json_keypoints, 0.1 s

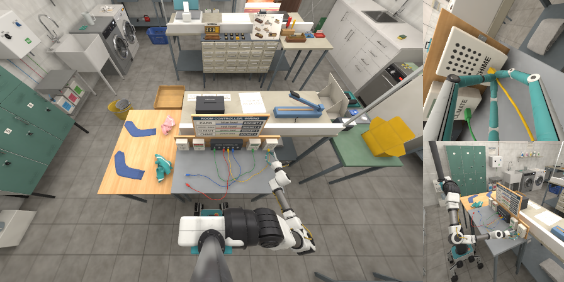R 555 -508 910, 91 -1 -41, -41 1 -91, 1, tips 0 0 196, 9 5 199, -8 6 199. Base. Head 0 60. Camera 33 -10 2019, 50 0 -87, 0 -100 -1
{"arm": {"points": [446.0, -507.2, 959.2, 559.5, -507.9, 919.1, 550.9, -507.8, 900.2], "thumb": [0.0, -0.2, 195.7], "index": [8.7, 4.8, 198.6], "middle": [-8.2, 6.0, 199.1]}, "base": [0.0, 0.0, 0.000], "head": [-0.002, 1.051]}

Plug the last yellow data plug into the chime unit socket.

{"arm": {"points": [446.3, -508.3, 956.5, 560.1, -509.0, 917.1, 552.0, -508.9, 898.9], "thumb": [0.0, -5.0, 197.2], "index": [2.3, 1.3, 196.7], "middle": [-1.7, 0.9, 196.8]}, "base": [0.1, 0.0, 0.000]}
